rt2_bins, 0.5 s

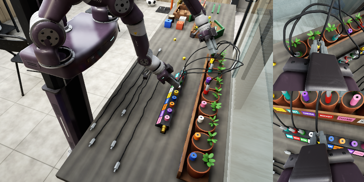R 469 111 103, 66 26 -71, 37 -93 0, 13. L 610 391 159, 59 -40 -70, -55 -83 1, 13. Base. Camera 558 -637 742, -27 67 -69, 93 37 0

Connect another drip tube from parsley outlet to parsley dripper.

0 128 123 111 128 128 128 255 126 124 114 128 128 128 255 128 128 128
